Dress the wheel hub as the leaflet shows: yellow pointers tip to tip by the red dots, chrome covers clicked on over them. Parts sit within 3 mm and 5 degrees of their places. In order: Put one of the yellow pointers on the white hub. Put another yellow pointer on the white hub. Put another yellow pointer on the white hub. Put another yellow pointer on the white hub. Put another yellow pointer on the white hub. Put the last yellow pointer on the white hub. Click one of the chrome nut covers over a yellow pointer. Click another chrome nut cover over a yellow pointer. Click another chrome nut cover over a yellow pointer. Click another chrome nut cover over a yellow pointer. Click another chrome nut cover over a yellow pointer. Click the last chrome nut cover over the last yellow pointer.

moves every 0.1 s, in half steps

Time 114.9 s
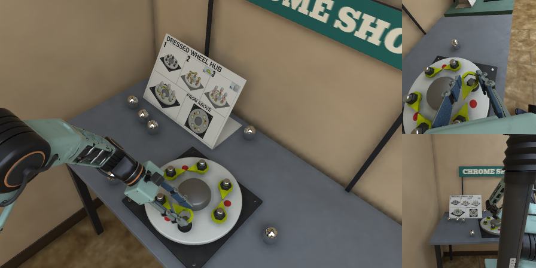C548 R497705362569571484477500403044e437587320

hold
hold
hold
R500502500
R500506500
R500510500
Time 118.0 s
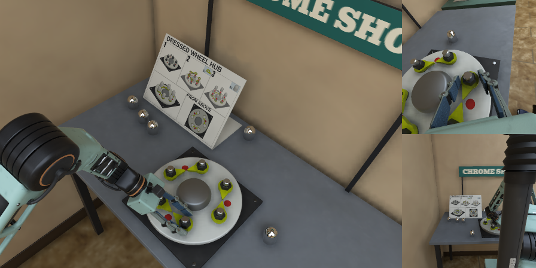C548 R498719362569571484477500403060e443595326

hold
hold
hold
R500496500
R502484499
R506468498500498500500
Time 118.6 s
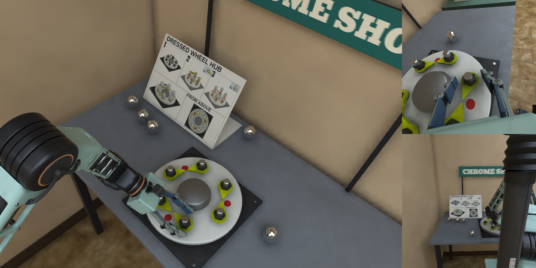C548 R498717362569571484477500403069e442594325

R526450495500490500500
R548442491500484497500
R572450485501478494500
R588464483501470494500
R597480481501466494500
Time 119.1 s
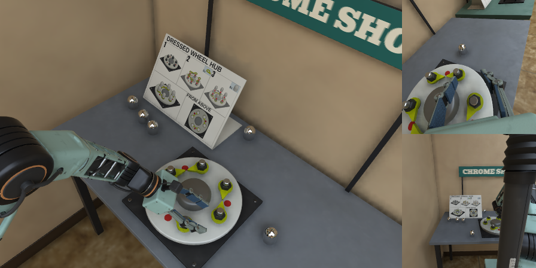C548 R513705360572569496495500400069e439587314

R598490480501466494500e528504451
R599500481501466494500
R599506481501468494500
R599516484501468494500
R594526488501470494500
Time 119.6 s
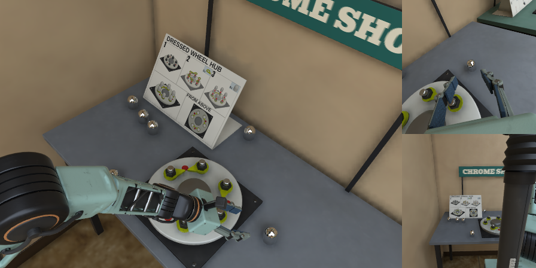C548 R540705355573565519525500403069e450591302

R584536491502476496500
R572544498502482496500
R550542502502488496500
R528534506
R514522505502498499500
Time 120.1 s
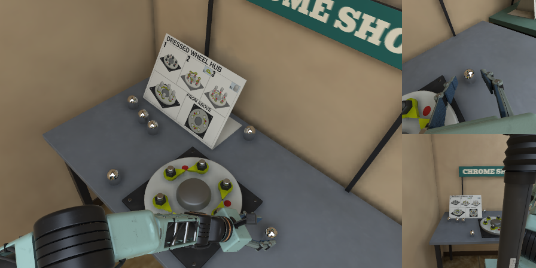C548 R556715354572563530538500408069e464605294

R506514505
R504506502
hold
hold
hold
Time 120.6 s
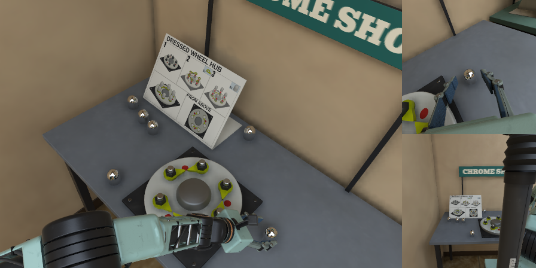C548 R557716355572563530539500408069e465607293

R509516505
R520530510
R524540512
R523540513
R520538510
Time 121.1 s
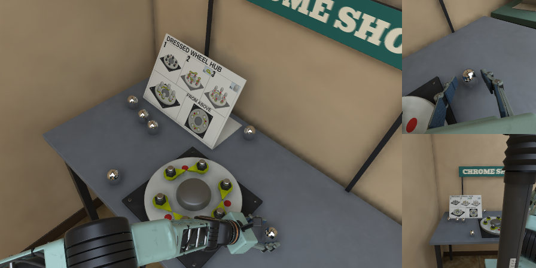C548 R563725358571563530539500408069e470614295

R518532507
R511522504
R505512504
R503506500
hold
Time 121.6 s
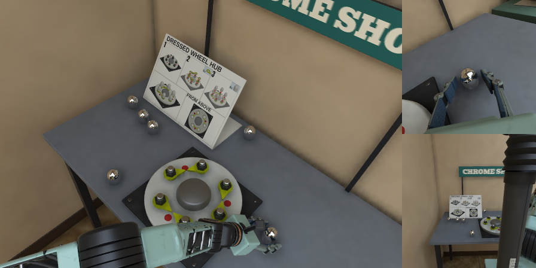C548 R565730359572563530539500408069e473620296

hold
R500500500500500500460
R500500500500500500460
R500500500500500500460
R500500500500500500460
R500500500500500500460
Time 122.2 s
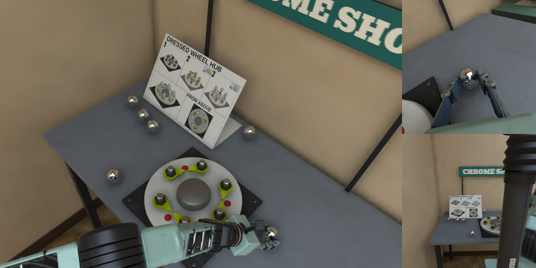C548 R565730358572563530539500408045e473620296

R500500500500500500490
R500500500500500500490
R500500500500500500490
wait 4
R490484497
R478466494
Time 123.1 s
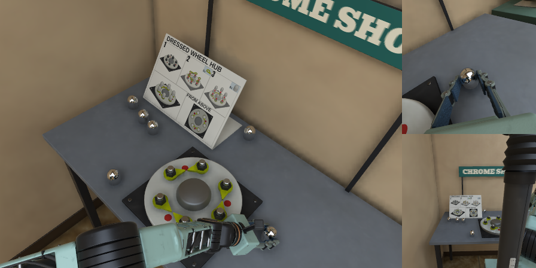C548 R564727358572563530539500408045e472619296

R463446491
R448434495500498500500
R434428503500496500500
R425430510500494500500
R416440522500494500500
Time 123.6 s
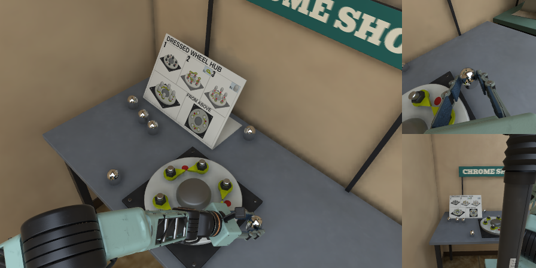C548 R547710358571562533542500409045e461601292

R412454533498492501500e442440517
R413468542498492501500
R419478542500492500500
R436492534500494500500
R457502526
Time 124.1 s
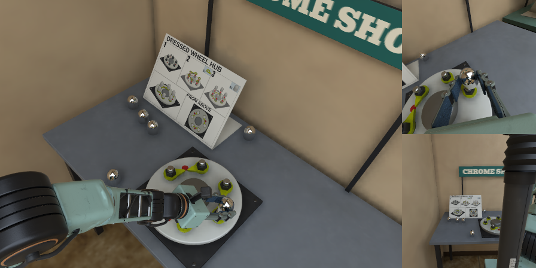C548 R526703367569562537547499412045e450590296

R477508516501496502500
R489510506
hold
hold
hold
hold
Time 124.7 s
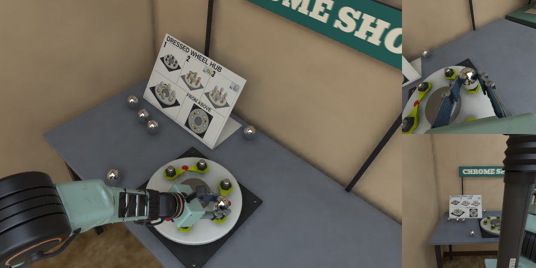C548 R524705369568563538549500413045e450591296

hold
R501504502
R501510502498500501500
R501512502
R500510503
R500510500
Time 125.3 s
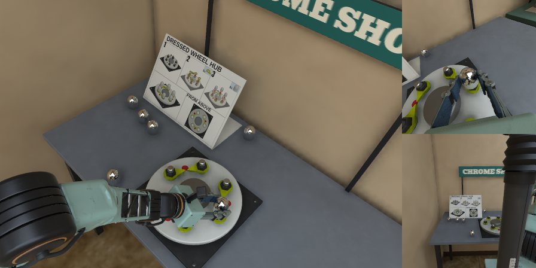C548 R524707369568563538549500413045e451592297

R500512500
R500510500
R501510502
R500510500
R500512500
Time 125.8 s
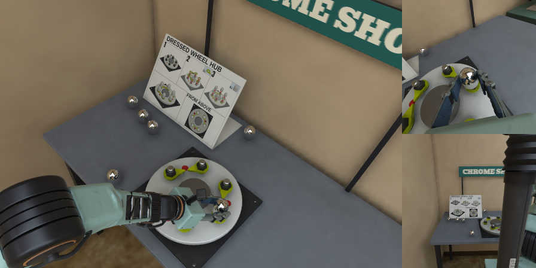C548 R524710369568563538549500413045e454594297

R500510500
R500510500
R500510500497500500500
R500512500
R500510500500500500500
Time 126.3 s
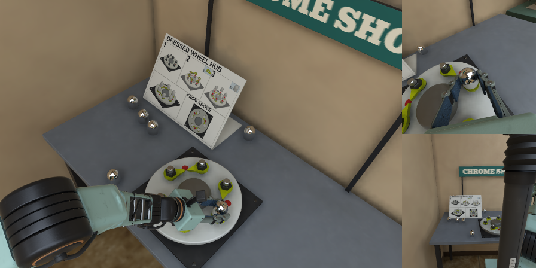C548 R524713369568563537548499413045e456596298

R500512500
R500510500
R500510500
R500512500
R500514500
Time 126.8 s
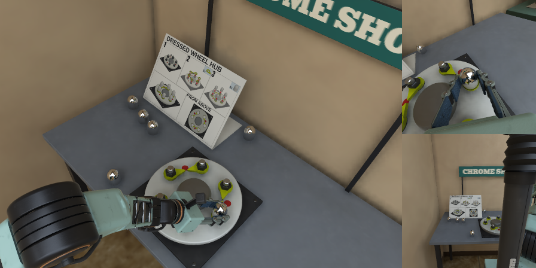C548 R524715369568563537548499413045e458598298

R501520502
R501524502
R501528502
R501530502
R501504502500500503500
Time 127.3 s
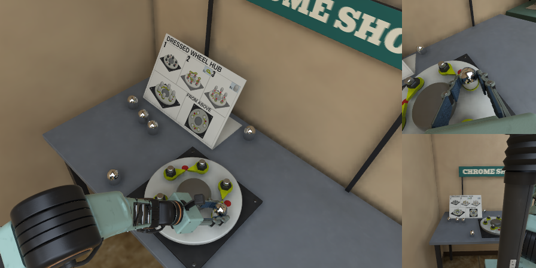C548 R524715369570561537548499412045e459599298

R501502502
hold
hold
hold
hold
R501498502500500503500
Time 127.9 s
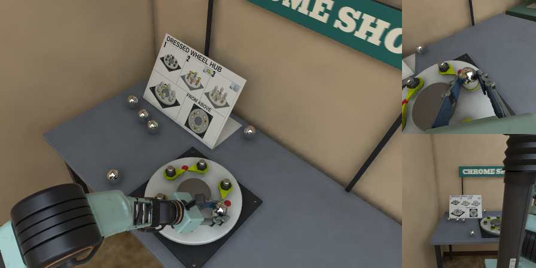C548 R524715369569562537548499412045e458598298

R501494502
hold
R501494502500498500500
hold
hold
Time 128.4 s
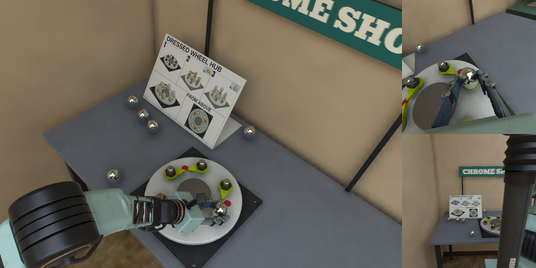C548 R524715369568564537548499412045e457598298

R500500500500500500500
hold
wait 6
R500500500500500500523
R500498500
R500496500
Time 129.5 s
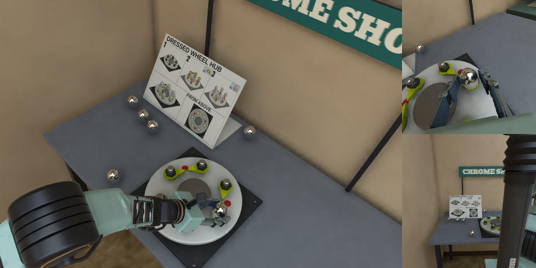C548 R524715369568564537548499412061e457598298

R498496501
hold
R494490499
R488474494
R475450494500498500500
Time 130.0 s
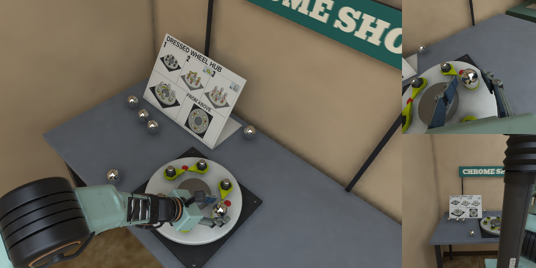C548 R523712369568564537548499413068e455595298

R459428496500496500500
R444420513500490500500
R433426534500484500500
R430444557498480501500
R432468575498476501500
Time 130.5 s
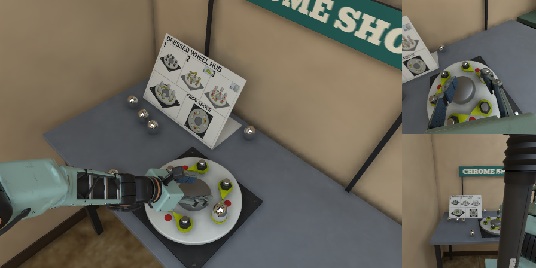C548 R506692377562564546560499420068e435580296

R437488592498472501500
R444506594498472501500
R447516599498472501500
R450522599501472502500
R450526599501472502500
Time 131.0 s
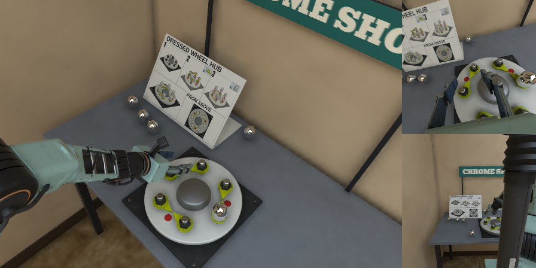C548 R490695403548565559578499438068e438583304

R452526598498472501500
R452526598498472501500
R450526599501472502500
R452526595501472502500
R450524596500472500500
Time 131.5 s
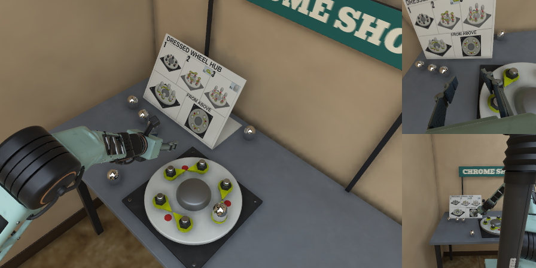C548 R477702429530566569592499460068e446593318

R452526598500472500500
R452528598498472501500
R456532594498474501500
R458534590501476502500
R471534573501480502500
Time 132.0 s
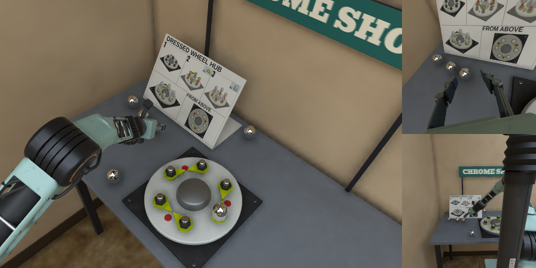C548 R464711455512567573599500483068e447606335

R482530552500488500500
R490522530502494499500
R497516515
R502508506
R500502503
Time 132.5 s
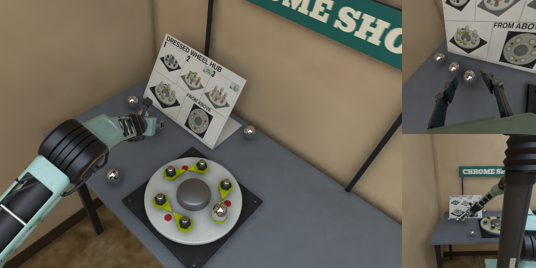C548 R462715461509567574599500488068e448613341

hold
hold
hold
R500504500
R500518507
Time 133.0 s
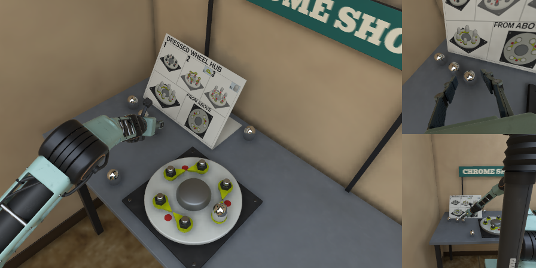C548 R462716461510567574599500487068e448614341

R501532514498498501500
R501542517
R501544517
R501538517
R501532517
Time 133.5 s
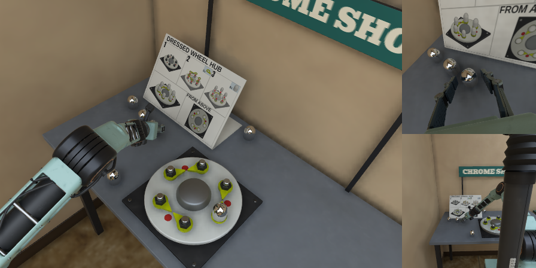C548 R462727466508567573599500488068e450623346

R501522512
R502514506
hold
R500502500
R499500498500500500460
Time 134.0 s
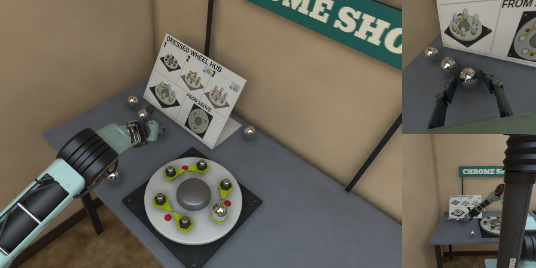C548 R463730467508567573599500488068e450626348

R500500500500500500460
R500500500500500500460
R500502500500500500460
R500500500500500500460
R500500500500500500490
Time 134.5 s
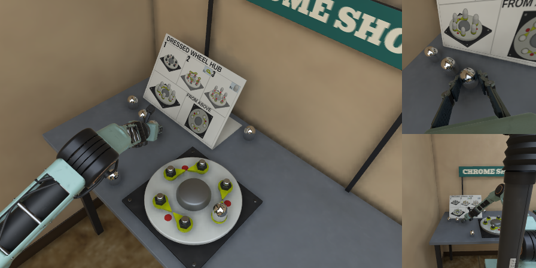C548 R463729467508567573599500488044e450626348

R500500500500500500490
R500500500500500500490
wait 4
R498486491
R499470478
R501452459500502500500
R500444442500504500500
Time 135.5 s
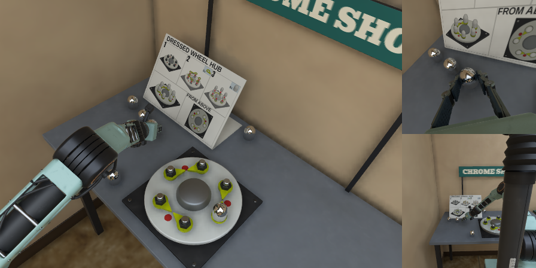C548 R463724462509567574599500488044e451620343

R504440426500506500500e501428439
R508446415500508500500e497430434
R510454409498512501500e499436427
R514462406498512501500e501446426
R517470401498514501500e500452424
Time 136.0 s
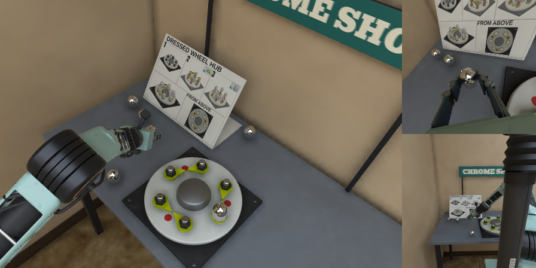C548 R465710439516567573598499479044e452603324

R517478401501514502500e498458426
R520482401500514500500e498464428
R521486400498516501500e495466428
R522488397498518501500e491470429
R520490399500516500500e488472429
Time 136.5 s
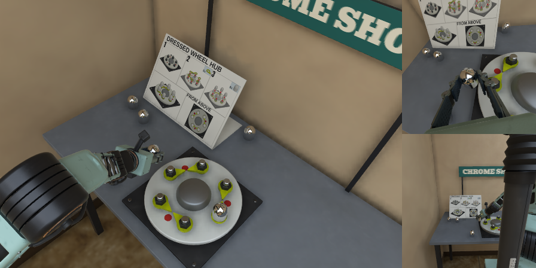C548 R470705412526567569594500465044e451593304

R522492397500516500500
R523492399500516500500
R522496404500516500500
R520500414500516500500
R516504435498512501500
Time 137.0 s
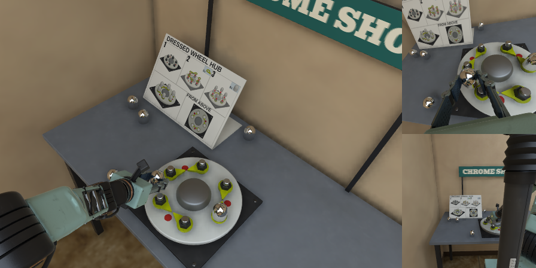C548 R476703386537566565587499451044e447588286

R510506457498508501500
R505508474
R503508488
R502506496
hold
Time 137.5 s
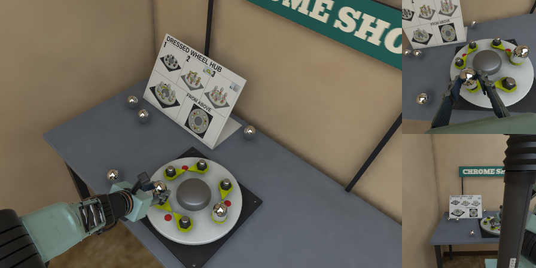C548 R478705379538567563586500448044e447588282

hold
hold
hold
R500506500
R500510500
R502512499
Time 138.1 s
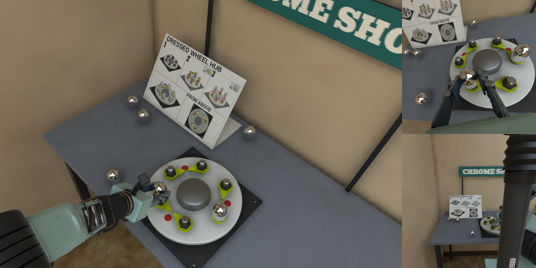C548 R478706379538567563586500448044e449589282

R502510499
R500510500
R501512502
R500512500
R500510500
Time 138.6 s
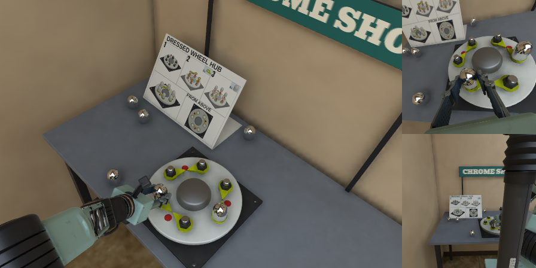C548 R478709379538567563586500448044e452591282

R500510500
R500512500
R500512500
R500510500
R500510500
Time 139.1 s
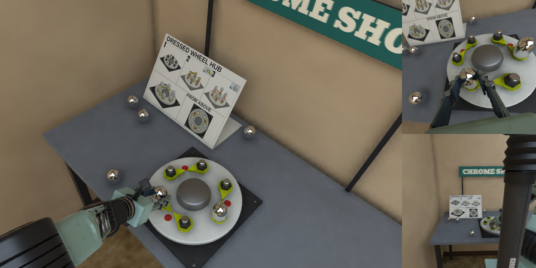C548 R478712379538567563586500448044e455594283

R500512500
R500512500
R500510500
R500510500
R500512500
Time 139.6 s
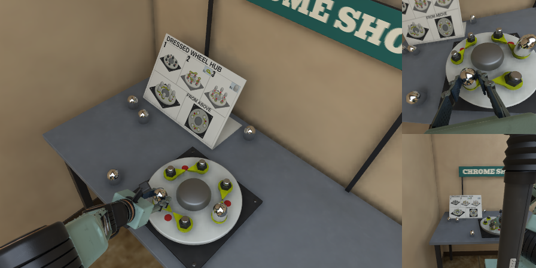C548 R478714379539567564586499448044e457597283

R500516500
R500522500
R500526500
R501502502498500501500
hold
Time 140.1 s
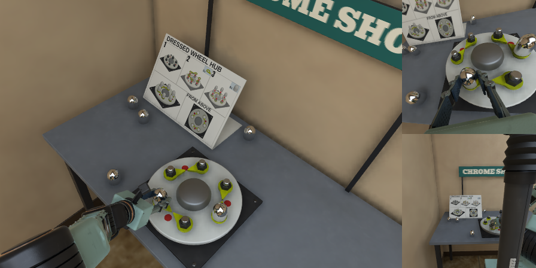C548 R478715379539566564586499448045e459598282

hold
hold
R501502502498500501500
hold
hold
R501498502500500503500
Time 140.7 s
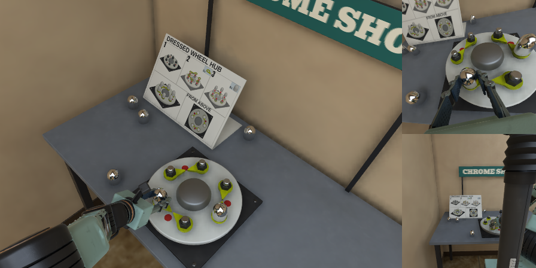C548 R478715379539566564586499448044e458598283

R501494502
hold
hold
R500500500500500500500
hold
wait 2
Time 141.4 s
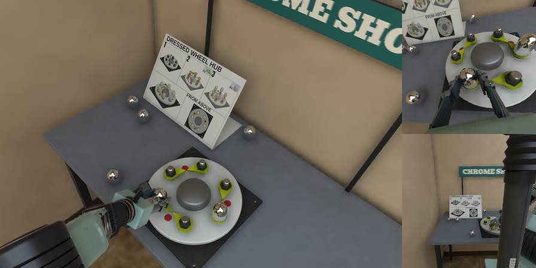C548 R478715379539567563586500448044e457597283

R500498500500500500523
R500496500
R500496500
hold
hold
hold
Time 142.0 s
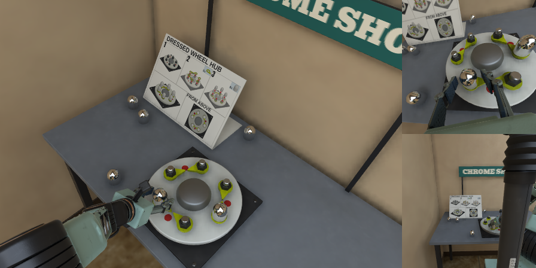C548 R478714379539567563586499448068e457596283

R499494498
R494480492
R489460489501500502500
R480434487
R473420501
